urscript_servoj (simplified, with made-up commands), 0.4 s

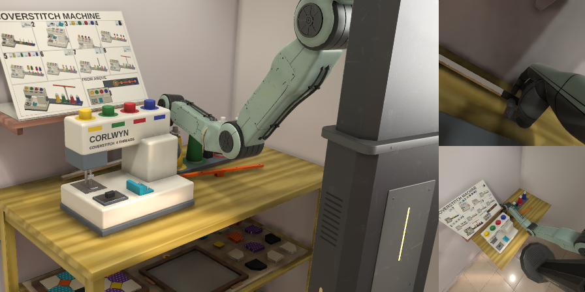R joints -5 32 66 8 -55 -5, 807 116 23, 9 10 -99, 98 17 11, 4, tips 23 39 128, 25 70 130, 8 54 76, -13 51 68. Torso joints 594. Base. Camera -704 752 615, 80 -51 -31, -52 -85 6
servoj([-0.0911, 0.5584, 1.1559, 0.1432, -0.9666, -0.0881])
rq_move(247)
set_thumb([0.023, 0.039, 0.128])
set_index([0.025, 0.070, 0.130])
set_middle([0.008, 0.054, 0.076])
set_ring([-0.013, 0.051, 0.068])
set_torso([0.594])
set_base([0.000, 0.000, 0.0000])

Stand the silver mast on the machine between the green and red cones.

servoj([-0.0672, 0.5738, 1.1693, 0.1201, -1.0126, -0.1545])
rq_move(254)
set_thumb([0.023, 0.043, 0.127])
set_index([0.025, 0.067, 0.129])
set_middle([0.008, 0.053, 0.076])
set_base([0.000, 0.000, 0.0002])
